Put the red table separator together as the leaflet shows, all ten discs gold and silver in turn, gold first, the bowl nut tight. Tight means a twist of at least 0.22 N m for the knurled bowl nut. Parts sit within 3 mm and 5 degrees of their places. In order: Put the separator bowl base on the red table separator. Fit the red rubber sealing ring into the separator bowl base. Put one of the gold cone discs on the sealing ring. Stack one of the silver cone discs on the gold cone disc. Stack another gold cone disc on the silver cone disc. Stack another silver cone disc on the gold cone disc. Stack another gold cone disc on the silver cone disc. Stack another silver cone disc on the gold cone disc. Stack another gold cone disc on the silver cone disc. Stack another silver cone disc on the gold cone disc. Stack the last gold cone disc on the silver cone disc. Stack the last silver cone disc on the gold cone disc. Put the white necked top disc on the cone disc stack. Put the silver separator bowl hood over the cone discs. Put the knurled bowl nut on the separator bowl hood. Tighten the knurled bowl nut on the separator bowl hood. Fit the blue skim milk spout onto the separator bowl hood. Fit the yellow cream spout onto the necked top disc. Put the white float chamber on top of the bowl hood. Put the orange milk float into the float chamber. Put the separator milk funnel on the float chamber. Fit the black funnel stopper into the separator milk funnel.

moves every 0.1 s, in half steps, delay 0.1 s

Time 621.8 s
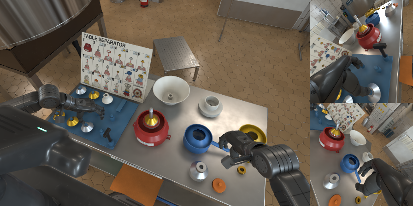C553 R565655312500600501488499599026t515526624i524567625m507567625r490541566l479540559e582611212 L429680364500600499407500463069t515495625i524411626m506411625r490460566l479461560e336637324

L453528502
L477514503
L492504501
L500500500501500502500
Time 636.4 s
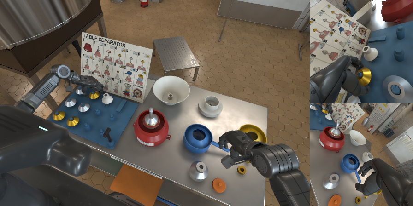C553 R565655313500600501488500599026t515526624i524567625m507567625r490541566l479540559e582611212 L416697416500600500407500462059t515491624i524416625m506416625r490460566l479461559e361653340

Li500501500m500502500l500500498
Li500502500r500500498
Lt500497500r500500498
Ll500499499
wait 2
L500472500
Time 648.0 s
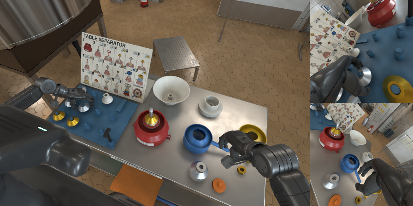C553 R565655312500600501488499599026t515526624i524567625m507567625r490541566l479540559e582611212 L407697394500600500408500462063t515493625i524414625m506414626r491460566l478461560e340646324

Lt499500500i499500500m501500500
Lt500498500i500501500m500502500r500500499l501500499
Lt500499500i500502500m500502500r499500500l501500500
Lt500498500i500501500
Lt500497500i500502500r500500499l500500499
L500494500m500502500r500500498l500500498
L502472499r500500497
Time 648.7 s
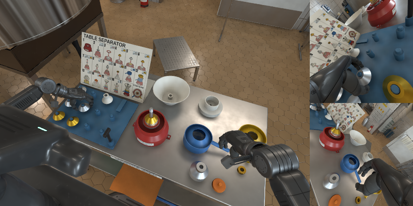C553 R565655312500600501488499599026t515526624i524567625m507567625r490541566l479540559e582611212 L407697394500600500408500462057t515490625i524417625m506418626r490460566l479461559e340646324

L507450497l500500498
L534438488t500497500i500502500m500502499
L564438477
L585442470
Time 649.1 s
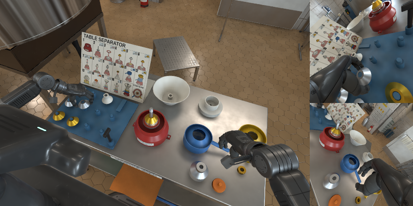C553 R565654312500600501488499599026t515526624i524567625m507567625r490541566l479540559e582611212 L412687392500600500408500462056t515489625i524418625m506419625r490460563l478461557e339643326

L593448469
L597450467
L596452466
L594452466
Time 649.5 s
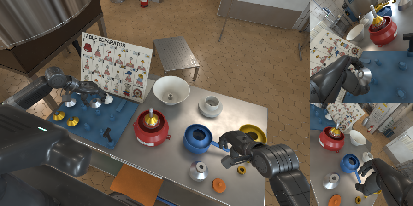C553 R565655312500600501488500599026t515526624i524567625m507567625r490541566l479540559e582611212 L431676385500600500408500462056t515489625i524418626m506419625r490460563l478461556e347647333

L594450466
L594450466
L594452466
L594450466
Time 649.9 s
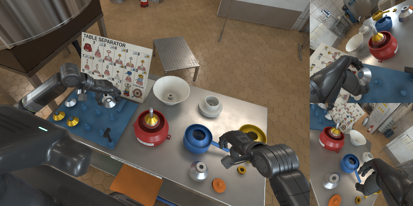C553 R565655312500600501488500599026t515526624i524567625m507567625r490541566l479540559e582611212 L452666378500600500408500462056t515489625i524418626m506419625r490460563l478461556e362651343

L594450466
L596450466
L593452467
L594452466
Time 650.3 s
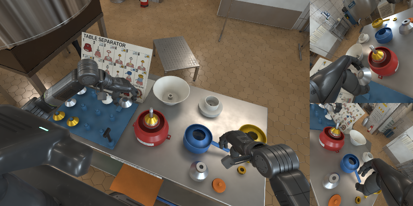C553 R565655312500600500488500599026t515526624i524567625m507567625r490541566l479540559e582611212 L472656371500600500408500462056t515489625i524418626m506419625r490460563l478461556e382650353

L592458465
L592480465
L586504468
L556528478
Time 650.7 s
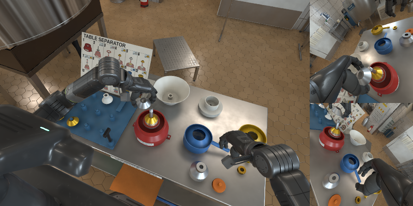C553 R565655312500600501488500599026t515526624i524567625m507567625r490541566l479540559e582611212 L493650364499600500408499462056t515489625i524418626m506419625r490460563l478461556e404646358

L522540491
L503530497
hold
hold
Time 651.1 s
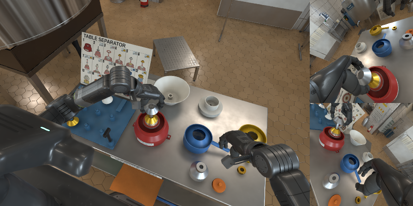C553 R565655313500600500488500599026t515526624i524567625m507567625r490541566l479540559e582611212 L498656362500600500408500462056t515489625i524418626m506419625r490460563l478461556e409649356

hold
hold
hold
L496498500
L494498501
